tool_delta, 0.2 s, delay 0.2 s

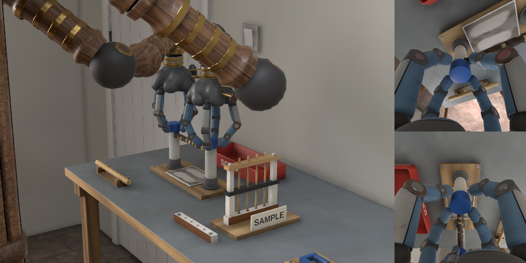R 36 528 1734, 0 100 0, -98 0 22, 47, tips 0 -33 179, 35 0 179, 0 34 179, -35 0 179. L -71 528 1903, 0 100 0, 78 0 -63, 48, tips 0 35 179, 33 0 179, 0 -33 179, -33 0 179. Base. Camera 676, 0 28 96, 100 0 0

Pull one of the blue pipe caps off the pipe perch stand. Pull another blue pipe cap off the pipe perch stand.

R500500500500500500485t500508500i494500500m500492500r507500500 L500500500500500500484t500491500i490500500m500507500r508500500 B500500500
